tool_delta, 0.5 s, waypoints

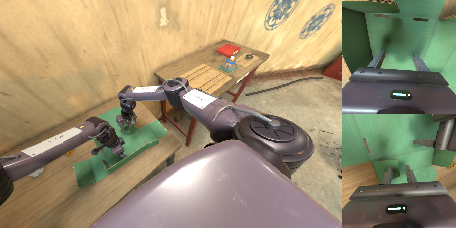R -303 663 379, -32 92 -24, -74 -40 -55, 35. L -304 692 244, 0 100 0, -60 0 80, 79. Base. Head -38 53. Camera 707, 0 80 60, 100 0 0

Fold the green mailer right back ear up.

R499503509498500500500 L501499514500500500501
